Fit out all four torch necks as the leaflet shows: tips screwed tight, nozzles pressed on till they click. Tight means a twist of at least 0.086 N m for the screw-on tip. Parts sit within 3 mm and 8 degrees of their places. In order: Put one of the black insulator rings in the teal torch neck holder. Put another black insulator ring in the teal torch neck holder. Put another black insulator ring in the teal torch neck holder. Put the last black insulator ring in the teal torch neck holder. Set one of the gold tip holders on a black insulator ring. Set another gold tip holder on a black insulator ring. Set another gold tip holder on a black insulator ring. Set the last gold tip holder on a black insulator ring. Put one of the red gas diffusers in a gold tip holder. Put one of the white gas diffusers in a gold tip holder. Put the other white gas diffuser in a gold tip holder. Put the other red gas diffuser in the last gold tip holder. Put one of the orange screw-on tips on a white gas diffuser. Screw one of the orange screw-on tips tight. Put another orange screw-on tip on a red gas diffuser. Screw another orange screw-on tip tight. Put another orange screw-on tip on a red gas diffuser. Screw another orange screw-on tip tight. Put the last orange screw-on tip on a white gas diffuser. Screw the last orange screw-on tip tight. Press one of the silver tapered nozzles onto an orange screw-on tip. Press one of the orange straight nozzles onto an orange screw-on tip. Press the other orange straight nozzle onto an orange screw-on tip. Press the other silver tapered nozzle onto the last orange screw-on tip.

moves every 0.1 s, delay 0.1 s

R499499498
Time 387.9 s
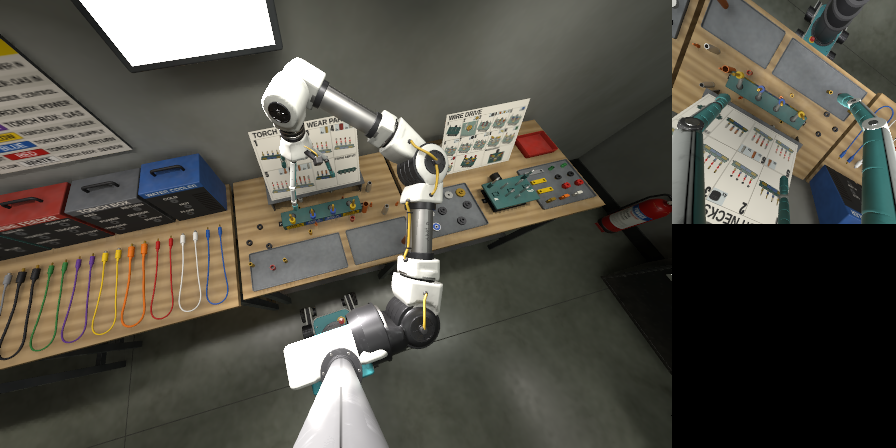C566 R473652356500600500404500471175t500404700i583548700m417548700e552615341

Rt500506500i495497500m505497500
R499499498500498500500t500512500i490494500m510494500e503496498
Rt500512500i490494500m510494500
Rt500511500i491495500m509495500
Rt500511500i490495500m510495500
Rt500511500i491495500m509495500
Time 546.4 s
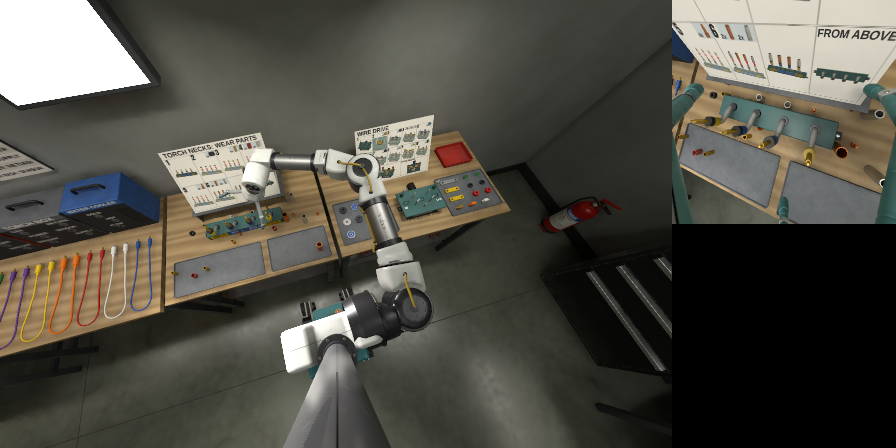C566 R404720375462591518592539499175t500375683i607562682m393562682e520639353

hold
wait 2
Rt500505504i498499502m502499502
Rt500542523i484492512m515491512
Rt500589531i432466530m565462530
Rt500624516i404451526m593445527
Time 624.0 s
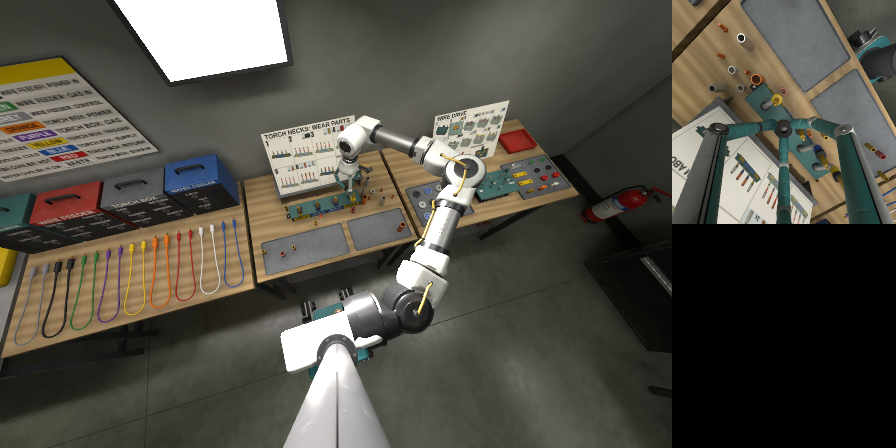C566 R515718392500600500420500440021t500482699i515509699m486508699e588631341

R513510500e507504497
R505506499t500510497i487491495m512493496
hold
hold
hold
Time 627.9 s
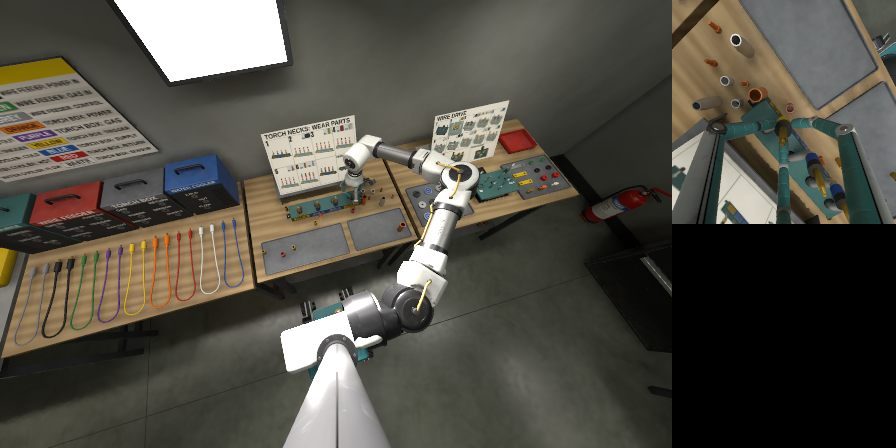C566 R519738392503600500421503438027t500479699i517510699m483509699e587638343

hold
hold
R500491498t500499501
R500482498
R499467498
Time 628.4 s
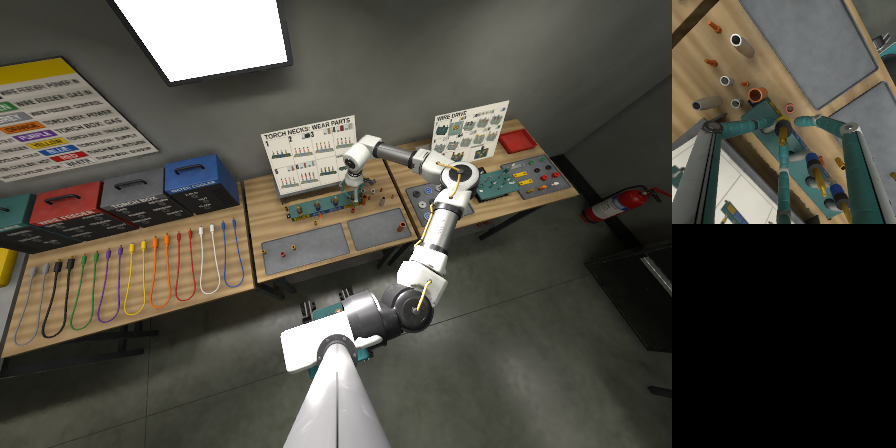C566 R519737392503600500421503438038t500474699i522512699m478512699e588637343

R496457496t500503500i498499500m502499500e502482495
R486455489t500503499i497498499m503498499
R474462480t500507498i491495498m509495498
R461477469499499500500t500501500i499500500m501500500
R452491462t500504499i497498499m504498499
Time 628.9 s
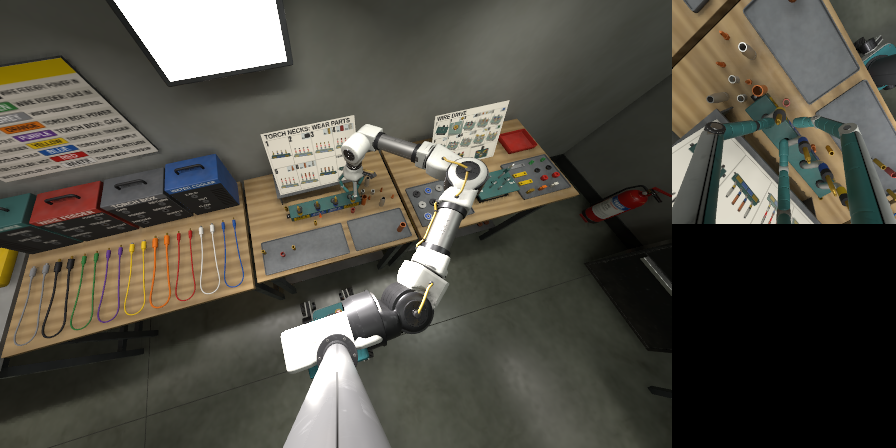C566 R512720387503600501421502438025t500480698i516509698m484509698e585630342

R447504458500498500500t500499501i503502501m498502501
R446512456i502501501m498501501e466497514
R445517457500498501500t500498501e465499514
R446520457
R447523458
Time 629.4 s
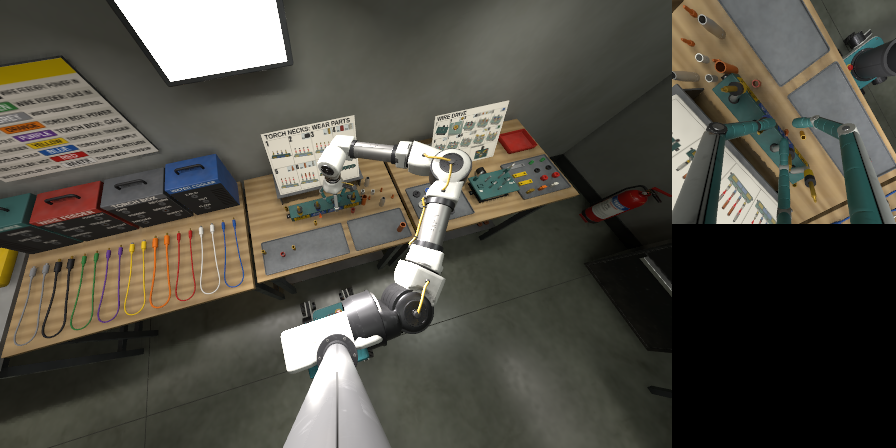C566 R492724372503600501423503437030t500479699i518511699m481511699e571628348

R448525458500498501500
R449526458
R449528458500498502500
R450529460
R450530460499498502500e448514506
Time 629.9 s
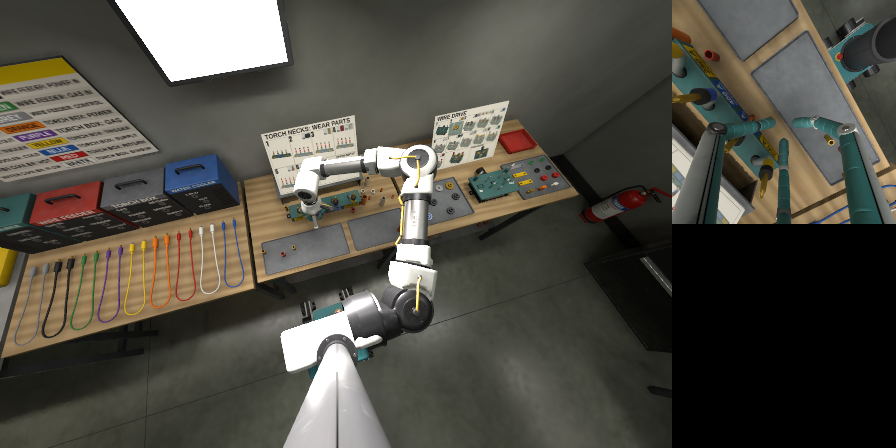C566 R471736355502600501424502435030t500479699i518511699m481511699e550632354

R451530461e448517504
R454530463e447518501
R460528467500499501500
R467524473
R476519479
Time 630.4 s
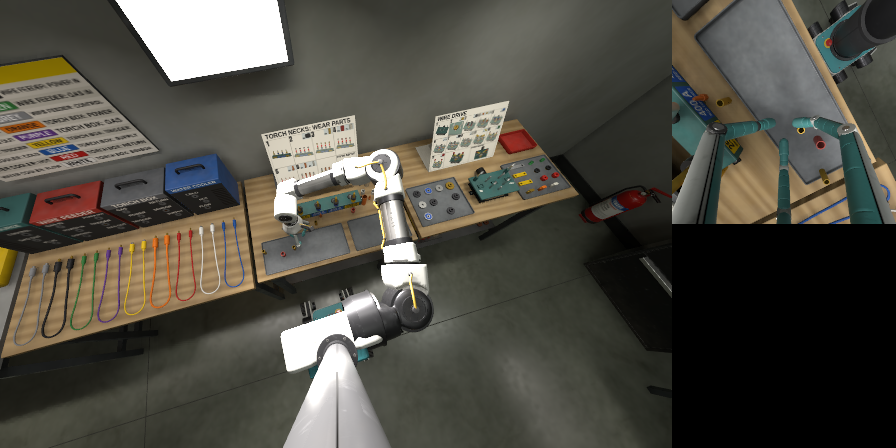C566 R452748340501600500425501433030t500479699i518511699m481511699e529639355

R484513486
R491507492
hold
hold
hold
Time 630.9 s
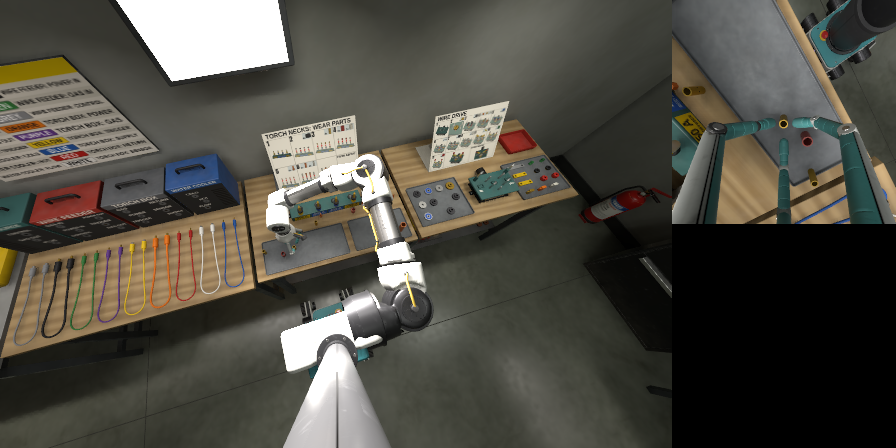C566 R447753336500600500426500433030t500479699i518511699m481511699e525642354

hold
hold
R500500499
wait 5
R500505499
R500512499
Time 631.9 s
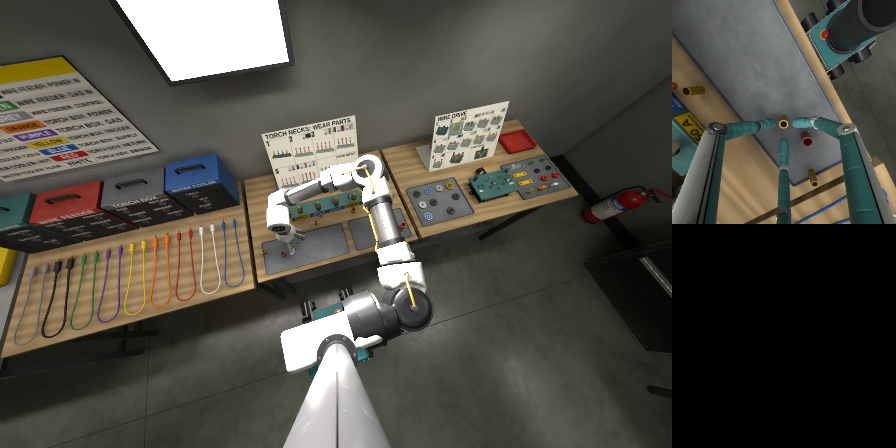C566 R447754336500600500426500433030t500479699i518511699m481511699e525642354

R500518499
R500520499
R500517499
R500513499t500503500i498499500m502499500
R499508499t500505500i496498500m504498500
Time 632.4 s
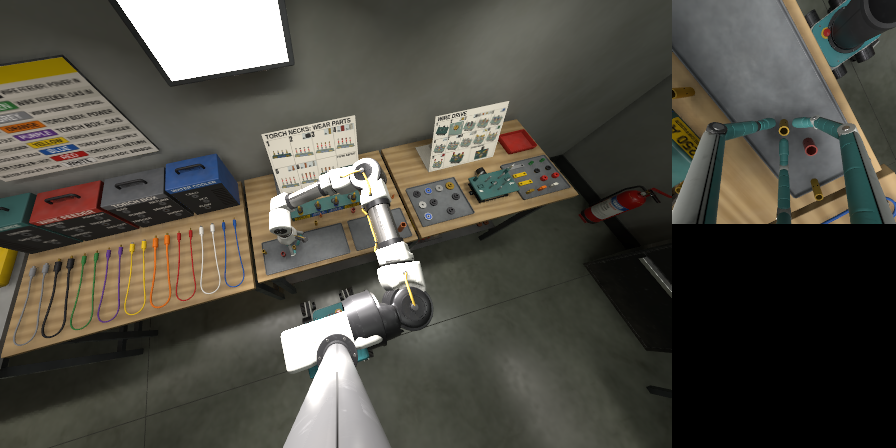C566 R447761336500600500426500433027t500481699i517510699m482510699e523647355

R499504499t500505500m504498500
Rt500505500i496498500m504498500
Rt500505500i496498500m504498500
Rt500505500i496498500m504498500
Rt500505500i496498500m504498500
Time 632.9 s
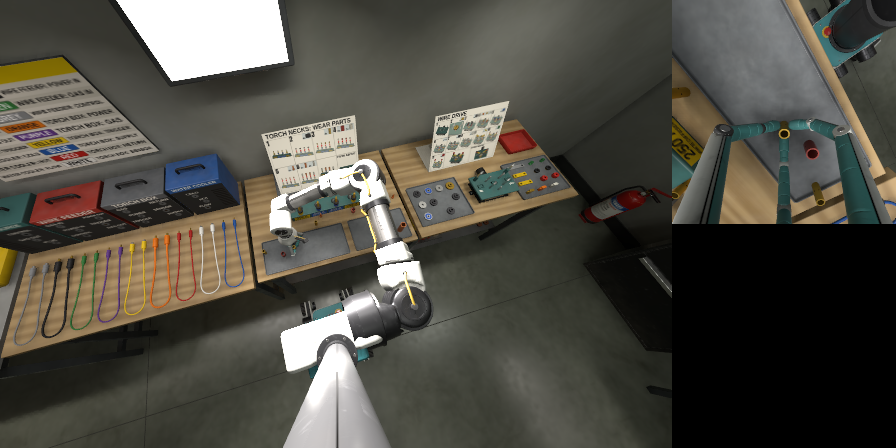C566 R447762336500600500426500433014t500488700i512507699m488507700e523647355

Rt500500499i496497500m500499500
Rt500504498i496497498m505497498
R499496499t500508497i491494496m510494496
R499489499t500512496i487493494m515492494
R501478501
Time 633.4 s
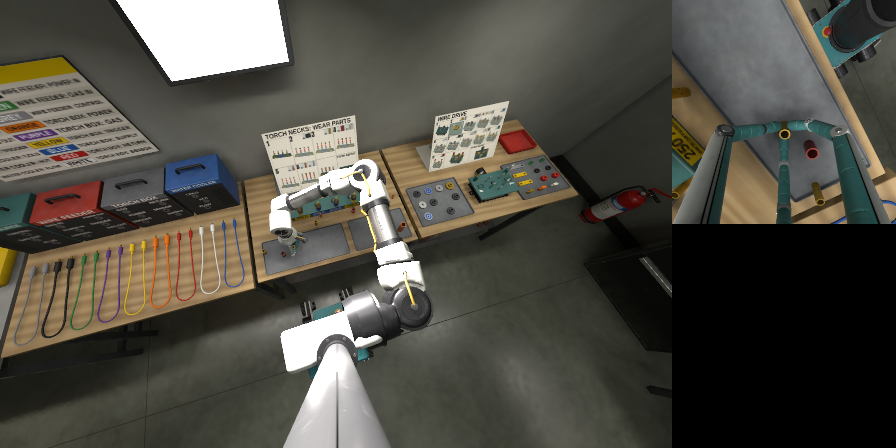C566 R447761336500600500426500433010t500490699i511506699m489507699e523647354

R505467506t500509497
R511458514
R517453524
R522453532
R525454537
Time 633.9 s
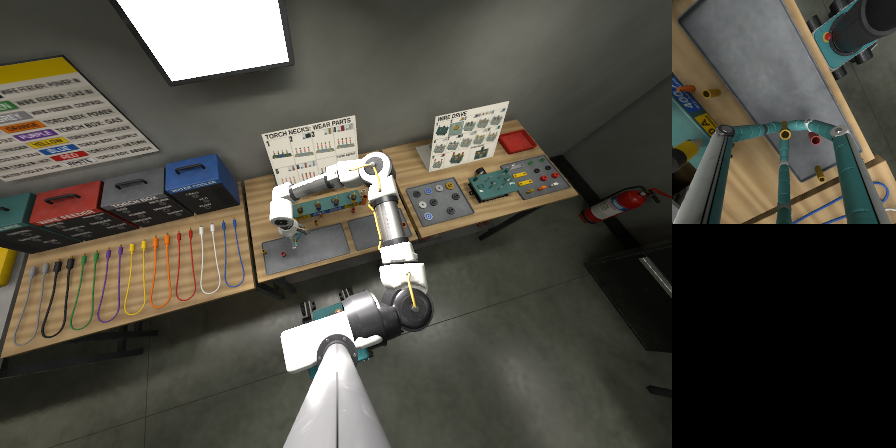C566 R453743345500600500426500433010t500490699i510506699m489507699e533638355

R527457540e539478498
R528459542e538481497
R529461543
R530463544
R530466545
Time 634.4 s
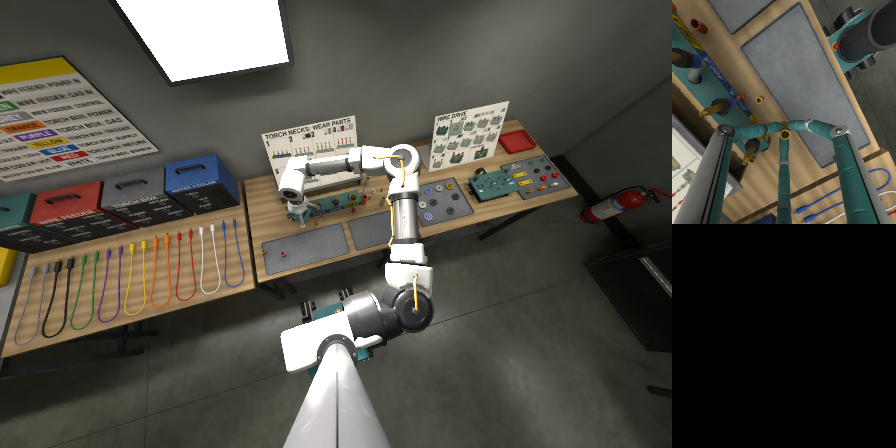C566 R464729361500600500426500433010t500490699i510506699m489507699e549630354

R530469544i486494494
R527474540
R524480535
R518487527
R513494519
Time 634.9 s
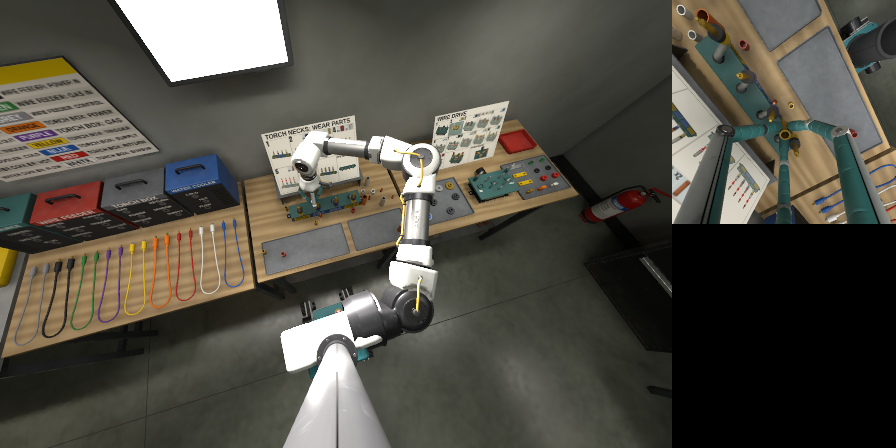C566 R475719378500600499426499433010t500490699i510506699m489506699e559628352

R507499511
R503500504501500499500
hold
hold
Ri487494495m515493494
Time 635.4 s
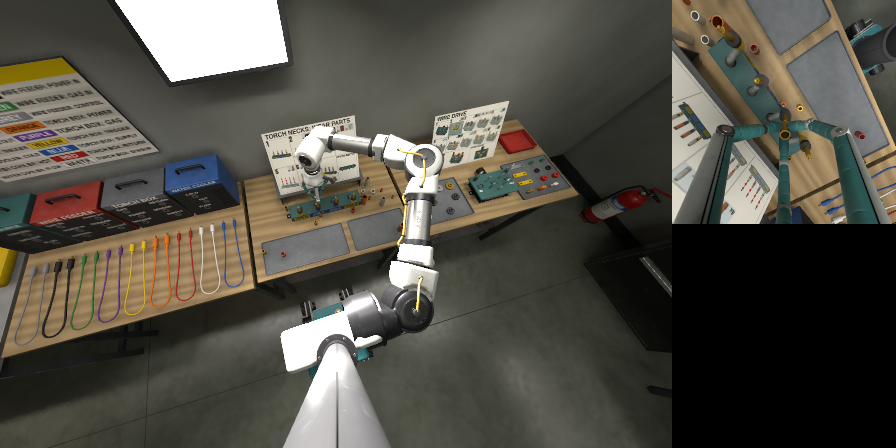C566 R477719381501600500426500433010t500490699i510506699m489506699e560629352

R499499499
hold
hold
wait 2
R499505498500500502500
R499511498499500503500
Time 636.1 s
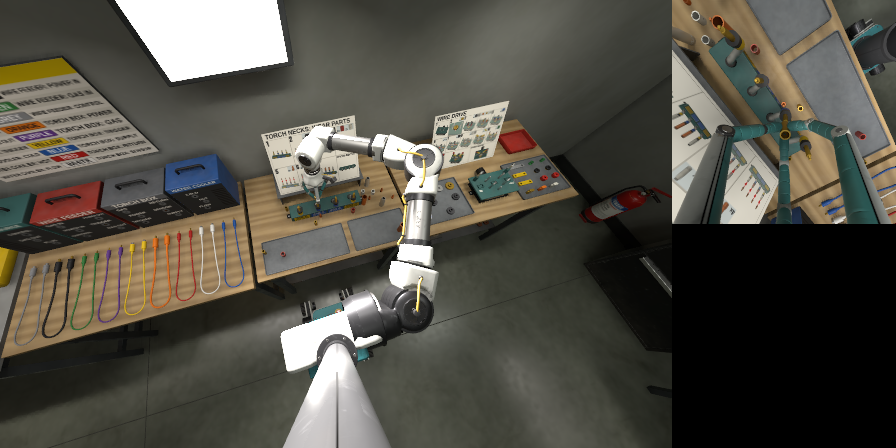C566 R477719381501600500426501433010t500490698i510507699m489507699e560629352

R500514498
R500514499
R499513499
R499514499
R499516499
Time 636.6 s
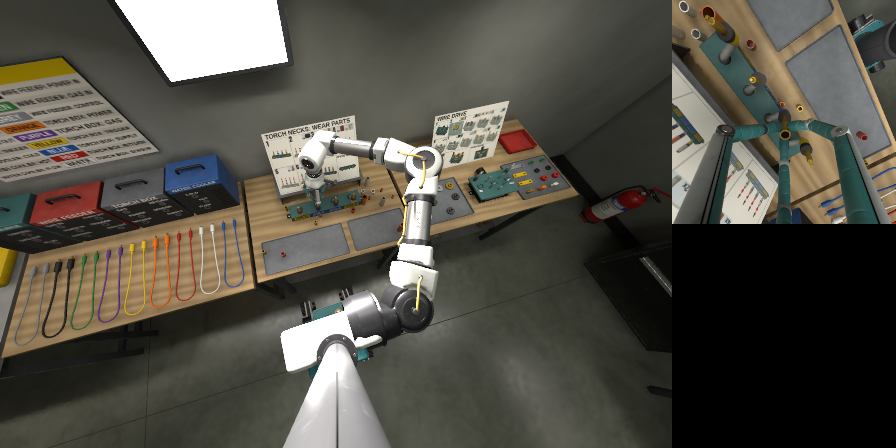C566 R477725381498600499426498433010t500490698i510507699m489507699e561633352

R500519499
R499518498
R499514498
hold
hold
